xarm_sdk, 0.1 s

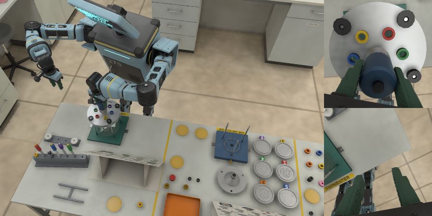R 389 -276 310, -1 1 -100, -1 -100 -1, 44. L 365 11 266, 1 0 -100, -7 -100 0, 45. Base. Camera 1058 748 1539, -53 -26 -81, -45 89 0
right.set_servo_cartesian([388.9, -276.3, 310.2, -179.5, 0.6, -0.3])
right.set_gripper_position(338)
left.set_servo_cartesian([365.0, 11.2, 265.9, -180.0, -0.8, -3.8])
left.set_gripper_position(352)
base.move(0.0, 0.0, 0.0)

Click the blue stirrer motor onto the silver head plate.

right.set_servo_cartesian([388.4, -275.8, 309.6, -179.5, 0.6, -0.3])
left.set_servo_cartesian([364.8, 12.7, 269.9, -180.0, -0.8, -3.8])
left.set_gripper_position(441)
base.move(0.1, -0.1, 0.0)
